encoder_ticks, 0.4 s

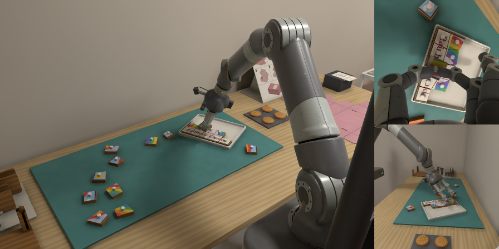R joints 23 42 2 86 11 44 -2, 732 -194 90, 35 13 -93, 65 -75 13, 5, tips 0 -17 158, 30 97 176, 0 11 160, -30 105 172. Torso joints 769. Base. Camera -216 596 806, 70 -51 -51, -59 -81 0
2311,2521,2068,3031,2172,2548,2031,5,0,-17,158,30,97,176,0,11,160,-30,105,172,769,0,0,2048

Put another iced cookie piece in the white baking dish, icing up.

2446,2518,2111,3053,2154,2611,1832,0,0,-12,155,30,96,176,0,4,156,-30,108,170,769,0,0,2048
